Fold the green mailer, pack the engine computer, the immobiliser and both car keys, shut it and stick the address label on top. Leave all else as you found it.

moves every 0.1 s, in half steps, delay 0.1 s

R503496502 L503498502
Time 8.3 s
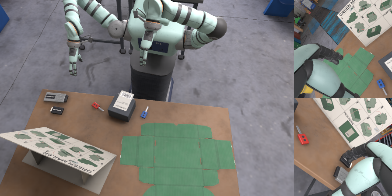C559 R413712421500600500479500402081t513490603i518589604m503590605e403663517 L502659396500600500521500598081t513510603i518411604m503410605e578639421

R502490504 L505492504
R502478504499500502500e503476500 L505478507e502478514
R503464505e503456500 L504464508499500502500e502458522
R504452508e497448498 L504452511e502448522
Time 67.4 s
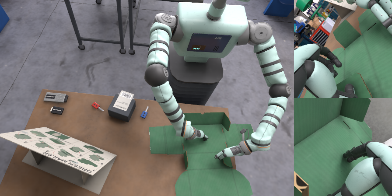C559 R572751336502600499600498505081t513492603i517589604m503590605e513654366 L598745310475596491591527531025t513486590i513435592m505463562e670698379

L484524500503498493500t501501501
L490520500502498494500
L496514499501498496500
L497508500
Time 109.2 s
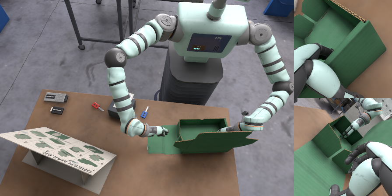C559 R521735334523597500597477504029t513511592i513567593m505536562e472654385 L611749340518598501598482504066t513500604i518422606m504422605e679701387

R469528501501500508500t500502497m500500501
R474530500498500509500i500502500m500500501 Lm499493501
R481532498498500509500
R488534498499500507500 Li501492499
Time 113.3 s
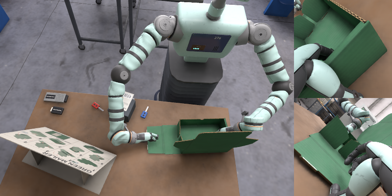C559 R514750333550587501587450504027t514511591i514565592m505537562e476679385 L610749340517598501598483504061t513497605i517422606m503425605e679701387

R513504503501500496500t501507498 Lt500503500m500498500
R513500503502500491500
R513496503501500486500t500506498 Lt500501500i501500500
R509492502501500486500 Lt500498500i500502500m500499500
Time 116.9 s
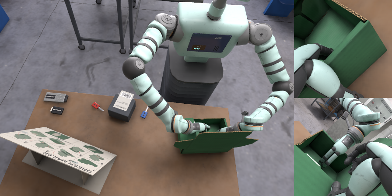C559 R572727335531595501595469504024t514514590i514565592m505537562e491653372 L610749340518598501598482504064t513499605i517421605m503424605e679701387

Lt500498500i500503500
Rt502498501 Lt500496500i500504501m500501500
R494496501t502498501 Lt500497500i500503501
R477474500t502498501 Lt499500500i500502501
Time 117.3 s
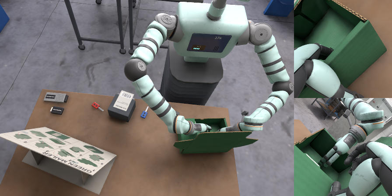C559 R573728336531595501595469504024t514514590i514565592m505537562e492654372 L610749340518598501598482504064t513499605i517421605m503424605e679701387

R454446497 Lt500502500m500499500
R433430497500498500500t500499500 Li500501500
R418428496e458446533 Lt500502500
R407440495
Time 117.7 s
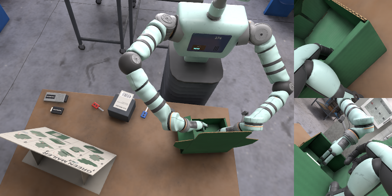C559 R564718335531595500595469504026t516513591i514565592m505537562e485646376 L610749340518598501598482504065t513500605i517421605m503424605e679701387

R397454494 Lt500501500
R387474494t498501500
R380492493
R377508494t498501500
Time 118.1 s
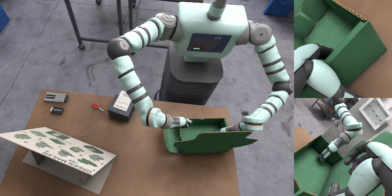C559 R542708334531595500595469505026t515512590i514565592m505537562e475640385 L610749340518598501598482504067t513501605i517421605m503424605e679701387

R378520495
R391542495
R411562496
R448546497
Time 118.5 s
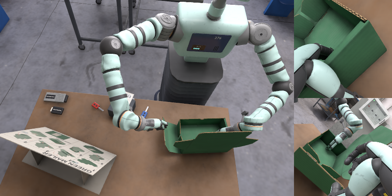C559 R516713333531595500595469505025t514513590i514565592m505537562e468645391 L610749340518598501598482504067t513501605i517421605m503424605e679701387

R483518499
hold
R502498501
hold
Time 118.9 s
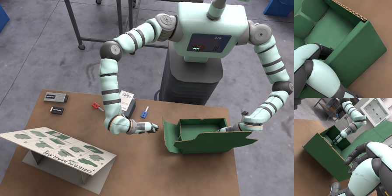C559 R509719332531595501595469505025t513513590i514565592m505537562e467649390 L610749340518598501598482504067t513502605i517421605m503424605e679701387

Li500500501
Rt500500501i500501501
Rt500497506i500505507m500500508
Rt501489512i501514513m499508526
Rt502481512i502517511m498532539
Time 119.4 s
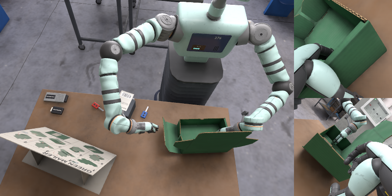C559 R509719333531595501595469505028t513512594i513569596m505536567e467649390 L610749340518598501598482504067t513502605i517421605m503424605e679701387

Rt500480507i504517505m499545534
Rt500487502m499544518
Rt498494500m500526504
Rt499498499i501501500m500513499
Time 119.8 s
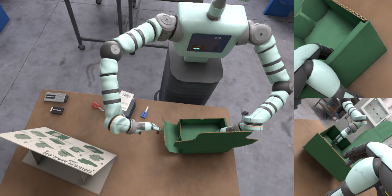C559 R509719333531595501595469505081t514491604i517589604m503581606e467649390 L610749340518598501598482504067t513502605i517421605m503424605e679701387

hold
Lt500498500i500501500
Lt500494501i500504501m500502501
Lt500494501
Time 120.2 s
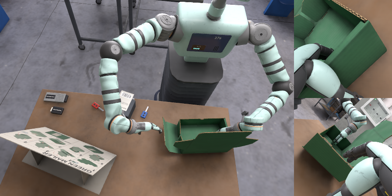C559 R509719333531595501595469505081t513490603i518589604m503589605e467649390 L610749340518598501598482504066t513501605i517421605m503424605e679701387

Lm500502500
hold
Li500504500
Lt500498500
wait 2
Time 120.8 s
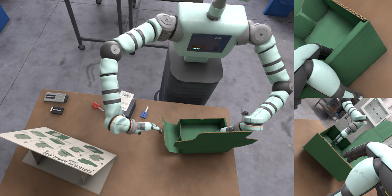C559 R509719333531595501595469505081t513490603i518589604m503589605e467649390 L610749340517598501598483504061t513497605i517421605m503426605e679701387

Lt499500500i500504501m500499500
Lt500502500i500503501
Lt500503500i500502501
Li500501500m500499500
Lt500502500m500499500
Lt500497500i500504500m500501500
Lt500495500m500501500
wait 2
Lt500499500
Lt500501500i500503501m500499500
Lt500503500i500502501
hold
Lt500503500i500501500
hold
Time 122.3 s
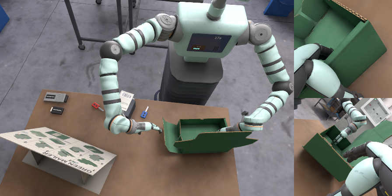C559 R509719333531595501595469505081t513490603i518589604m503589605e467649390 L610749340518598501598482504065t513500605i517421605m503424605e679701387

Lm500499500
Lt500501500
R504506501t499508502i500498501m500496501 Li500501501
R525546504500500503500t499511501i500492501m500491500
R551576507499502507500i500488501m500488500e521528473 Lt500499500
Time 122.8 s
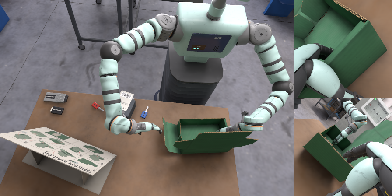C559 R510721333531595501595469505081t513493604i518588605m503587605e467649390 L610749340518598501598482504067t513502605i517421605m503424605e679701387

R571542508t500506500i500495500m500495500 Lt500495501i500504501m500501501
R582488504t500503500i500496500m500495500 Lt500493501i500504501
R582468504t500506500m500498500 Lm500502500
R579472504t501513501i500493501m500496500
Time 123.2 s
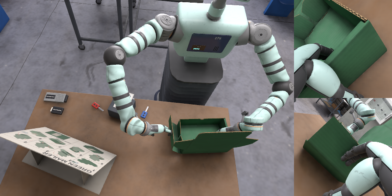C559 R526727334528596500596472504064t513501604i517579605m503578605e471651386 L610749340517598501598483504064t513499605i517421605m503424605e679701387

R577482506t500500501i500498500m500499500
R577492503t500497500m500501500
R576506502
R570520505501500496500i500502499m500501500
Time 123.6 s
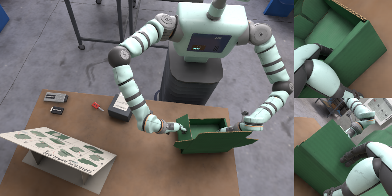C559 R543725335528596500596472504058t513504605i518575606m503576605e476648382 L610749340517598501598483504061t513497605i517421605m503425605e679701387

R556532507501500493500i500502500
R541538507499500492500t500499500
R522540507499500492500 Lt500499500
R511536509 Lt500500499m500499500
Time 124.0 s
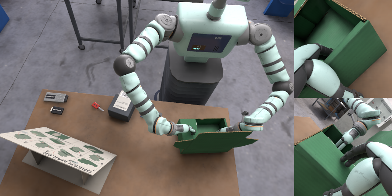C559 R554732336533595501594467504061t513503604i517577606m503576605e481655378 L610749340517599501598483504061t513496606i517421605m503425605e679701387

R505534507 Lt500501500i500503500
R501532506500500503500i500499500
R499530504499500507500 Lt500502500i500502500m500499500
R498528506500500510500 Lt500502500i500501501
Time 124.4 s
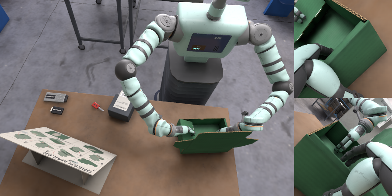C559 R555740337533594501594467504062t512502605i517577606m503577605e482661377 L610749340517598501598483504063t513498605i517421605m503425605e679701387

R495524503500500510500
R493522499500500510500m500500501 Lt500502500
R490524497499500514500 Lt500499500i500502500
R488524496498500519500 Lt500494500i500505500m500501500
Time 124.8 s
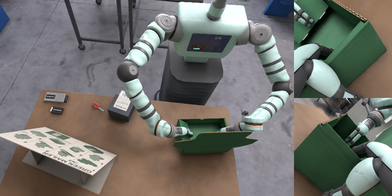C559 R554745338526597501597474504063t512502605i517577605m503577605e484662376 L610749340518598501598482504066t513501605i517421606m503424605e679701387

R490514497499500514500i501499499
Rm500499500
Ri500498500
Rm500498499
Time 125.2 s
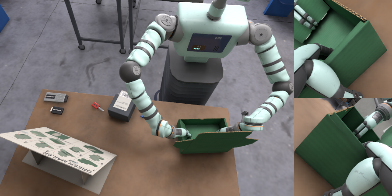C559 R552748337518598500598482504063t512502605i518577605m503578606e487660374 L610749340518598501598482504060t513496605i517421605m503425605e679701387

R500498500500500503500t500503500i500496500m500500499 Lt500501500i500504501
R503494500501500511500t500505500i500498500m500501499 Lt500502500i500503501
R507490501501500521500m500501500 Lt500503500i500502501m500499500
R509490502499500527500t500505500 Lt500503500
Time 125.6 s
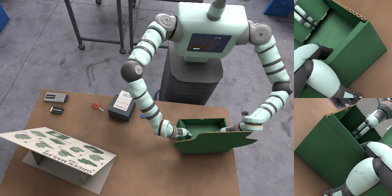C559 R552748337512599500599488504059t513505605i518576605m503578605e488658373 L610749340518598501598482504062t513497605i517421605m503425605e679701387

R509490502499500527500t500504500 Lt500503500i500501500
R507492501498500524500t500504500
R506494499499500520500t500504500
Rt500504500 Lt500501500
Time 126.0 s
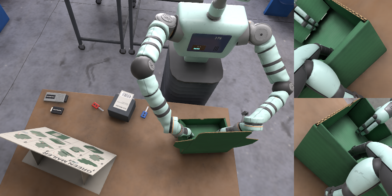C559 R553746337493600499600507504055t513509605i518576605m503578605e499648370 L610749340518598501598482504066t513501605i517421605m503424605e679701387

Rt500506500i500493501m500497500 Li500501501
R500498500499500502500
Ri499492500m500497500
R499498502500500500500t500504500i499493500m500497500 Lt500497500i500502500
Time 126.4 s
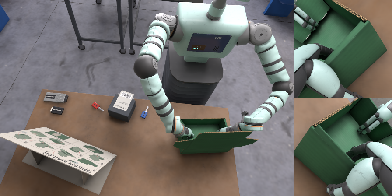C559 R553746337490599499599510504047t513514605i518572606m503576605e502645369 L610749340518598501598482504067t513502605i517421605m503424605e679701387

R497500500501500498500m500497500 Lt500493501i500504501m500502501
R497500500t500505499i500495500m500497500 Lt500494501
R494498501500500497500i500494500m500497500 Lt500494500i500506500m500503500
Rt500504499m500497500 Li500505500
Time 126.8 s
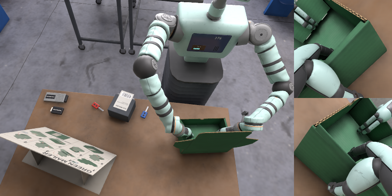C559 R553746337491600499600509504040t513518604i517569606m503573605e501646369 L610749340517598501598483504062t513497605i517421606m503424605e679701387

R493500499m500497500
R493498499501500498500t500502500i500493499 Lt500501500i500504501m500501500
R494498501500500497500t500502500m500498500 Lt500503500i500503501m500499500
Rt500502500 Lt500504500
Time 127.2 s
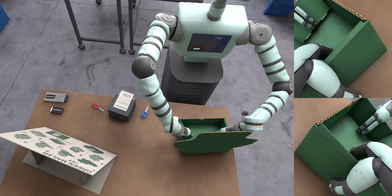C559 R553746337493600499600507504035t513521604i518568606m503570605e500647370 L610749340518598501598482504059t513495605i517421605m504427605e679701387

Lt500503500
R499498502 L500498500500500500500t500502500m500499500
hold
Rt500504500i500493500m500497500 Li500501500m500497500
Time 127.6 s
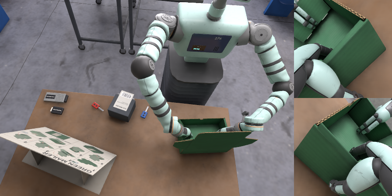C559 R552746337493600499600507504034t513522604i518566605m503569605e499647370 L610749339516599501599484504062t513499605i517423605m504425605e679701387

Rt501506499 Lt500499500
Rt501507498i500492499m500497499 L499498504
R499498502t501509498i500491499m500497499 Lt500501500i500498500m500498500
Rt501510497m500497499
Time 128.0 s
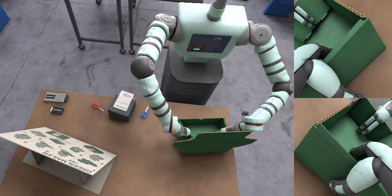C559 R552746337493600499600507504031t513522604i518565605m504566605e499646370 L610749340517598501598483504063t513498605i517423605m503423605e679701387

Rt501511498i500491499 Li501498500
Rt501512497i500490498m500498500
Rt501513496i499489498m500497500 Lm500498501
Rt501515496i499488498
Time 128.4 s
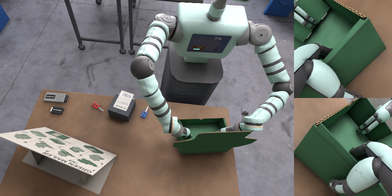C559 R552746337493600499600507504029t513523604i518564605m504565605e499647370 L610749339517598501598483504065t513500605i518422605m503422605e679701387

Rt501516496m500496500
Rt501517495i500488498 Lm500498500
Rt502518494i500487497m500496499
Rt502519494i500486497m500495499 Lm500497500
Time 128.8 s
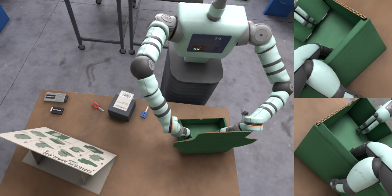C559 R552746337493600499600507504026t513524604i518562605m504563605e499647370 L610749340517598501598483504066t513500605i518421605m503422605e679701387

Rt502520493i499485497
Rt502521493m500495499 Lm500497500
R503498502501500498500t502521492i499485496
R504498501t502522491i500484495 Lt500500499
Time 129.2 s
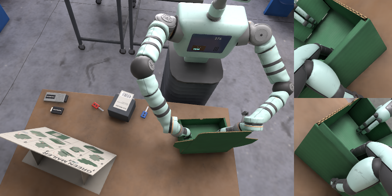C559 R552746337493600499600507504023t513526604i517561606m503562605e499647370 L610749340517598501598483504066t513500605i518421605m503422605e679701387

R503498500501500498500 Lm500497500
Rt503523490i500484495m500495498
hold
R502496501500500497500t503524490i499483495
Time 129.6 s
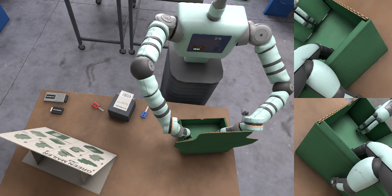C559 R552746337494600500600506504020t513528603i518559605m503560604e499647370 L610749340517599501598483504067t513500604i518421605m503421605e679701387

hold
Rt503525489i499482494m500495499 Lt500500501
Rt503526488i499482494
Lm500499500
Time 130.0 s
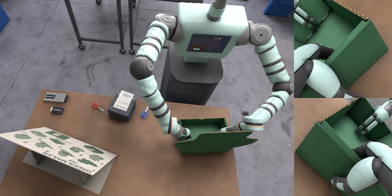C559 R552746337495600500600505504018t513528603i518558605m503559604e498648370 L610749340517599501598483504068t513501604i518421605m503420605e679701387

R500496503500500497500t503527486i499481493m500495498
Rt504528486i499481493
Rt504531484i499477492m501492498 Lt500498500
Ri499477491
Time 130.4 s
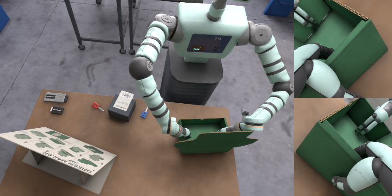C559 R552746337496600500600504504016t513530603i518557605m503559604e497648370 L610749340517599501599483504068t513501605i518421605m504420605e679701387

R503496502500500497500t504531483i498477491m500492498 Lm500500501
Rt504531482
Rt504532481i498477490 Lt500498501
R502496501
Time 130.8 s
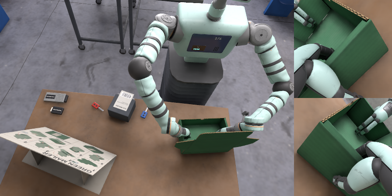C559 R552746337497600499600503504012t512531602i515555604m503556604e496649370 L610749340516599501599484504067t513501604i518421605m503421606e679701387

R502496501501500498500t507533480m501494497
hold
R503494500500500497500
hold
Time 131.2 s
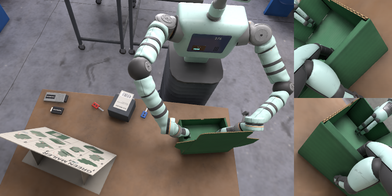C559 R552747337498600500600502504010t511532602i514554604m504555603e496649371 L610749339516599501599484504067t513501605i518421605m503421606e680701387

R503494502 Lt501497500
R503494502500500497500 Lm500501500
hold
R502494501i503477490m500494499
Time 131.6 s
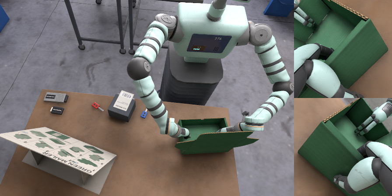C559 R552746337499600500600501504009t511533602i514554604m504555603e495650371 L610749340516599501599484504066t513499605i518421605m503421606e680701387

Lt500499500
R502496501500500497500
Lm500501500
Rt506530481i499478489m500494497 Lt499499500m500501499
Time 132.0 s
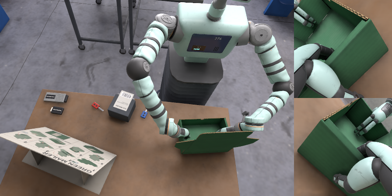C559 R551747337500600500600500504008t513534602i518554605m504555604e495650371 L610749340516599501599484504066t513499604i518421605m503421605e679701387

R503494502
hold
Lm500499500
R502496501500498497500 L497502500
R500496503501496496500 L496506502
R499494502499498494500 L496510502t500499500i499500500
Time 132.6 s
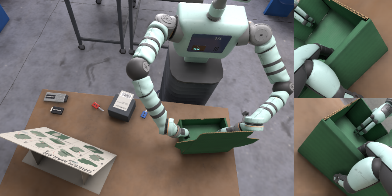C559 R551747337501600500600499505008t513534602i517554605m504555604e494651371 L610749339516599501599484504066t513500604i518421605m503422605e679701387

R500494500501500493500 L499512502
R499496502501500493500t505528483i500477489 L499514502i499500500m500500501
R497496500501500493500
R498496499501500493500 Lm500499501
